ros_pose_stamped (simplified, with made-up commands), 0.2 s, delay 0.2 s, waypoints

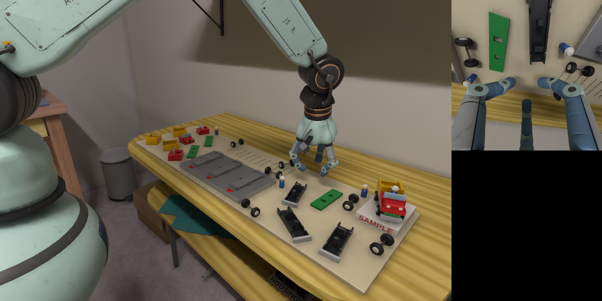R 566 -204 68, 22 5 -97, 25 96 11, 43, tips 0 -30 147, 25 15 147, -26 15 147. Base. Camera -1 -508 384, 59 69 -41, 75 -66 -2
pose: {position: {x: 0.5658, y: -0.2043, z: 0.0677}, orientation: {x: 0.131, y: 0.985, z: 0.041, w: 0.107}}
gripper: {position: 0.0434}
thumb: {thumb_x: 0.0000, thumb_y: -0.0299, thumb_z: 0.1467}
index: {index_x: 0.0252, index_y: 0.0149, index_z: 0.1467}
middle: {middle_x: -0.0259, middle_y: 0.0148, middle_z: 0.1467}
base: {forward: 0.0000, left: 0.0000, turn_left: 0.000}

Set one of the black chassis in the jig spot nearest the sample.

pose: {position: {x: 0.5438, y: -0.2022, z: 0.0723}, orientation: {x: 0.131, y: 0.985, z: 0.041, w: 0.107}}
gripper: {position: 0.0428}
thumb: {thumb_x: 0.0000, thumb_y: -0.0300, thumb_z: 0.1467}
index: {index_x: 0.0255, index_y: 0.0152, index_z: 0.1468}
middle: {middle_x: -0.0254, middle_y: 0.0152, middle_z: 0.1468}
base: {forward: -0.0005, left: 0.0003, turn_left: 0.000}
